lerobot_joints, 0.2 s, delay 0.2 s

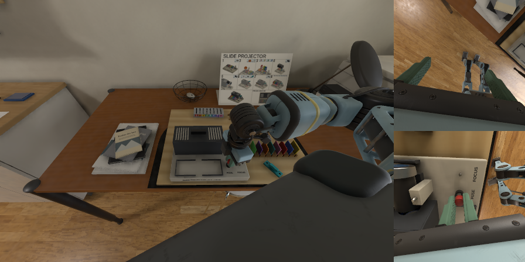R joints 106 63 -92 135 -101 85 -10, 359 -251 80, 1 0 -100, -99 14 -1, 16. L joints 150 58 -86 107 -60 115 -123, 396 304 401, 0 0 -100, 0 -100 0, 110. Torso joints 418. Base. Head -24 47. Camera 179 -33 520, 62 -28 -73, -41 -91 0
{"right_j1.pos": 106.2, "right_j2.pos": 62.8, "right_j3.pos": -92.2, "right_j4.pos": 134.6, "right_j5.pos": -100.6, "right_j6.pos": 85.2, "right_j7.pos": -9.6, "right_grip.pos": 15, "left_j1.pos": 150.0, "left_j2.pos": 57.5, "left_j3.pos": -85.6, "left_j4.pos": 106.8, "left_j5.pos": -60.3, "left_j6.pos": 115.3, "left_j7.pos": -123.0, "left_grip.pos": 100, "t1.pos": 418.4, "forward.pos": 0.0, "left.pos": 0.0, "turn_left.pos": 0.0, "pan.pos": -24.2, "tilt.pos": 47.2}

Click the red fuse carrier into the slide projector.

{"right_j1.pos": 104.3, "right_j2.pos": 62.6, "right_j3.pos": -93.2, "right_j4.pos": 133.7, "right_j5.pos": -103.0, "right_j6.pos": 83.5, "right_j7.pos": -9.9, "right_grip.pos": 0, "left_j1.pos": 149.9, "left_j2.pos": 57.3, "left_j3.pos": -85.6, "left_j4.pos": 106.5, "left_j5.pos": -60.4, "left_j6.pos": 115.3, "left_j7.pos": -123.1, "left_grip.pos": 100, "t1.pos": 417.9, "forward.pos": 0.0, "left.pos": -0.1, "turn_left.pos": 0.0, "pan.pos": -24.2, "tilt.pos": 47.2}
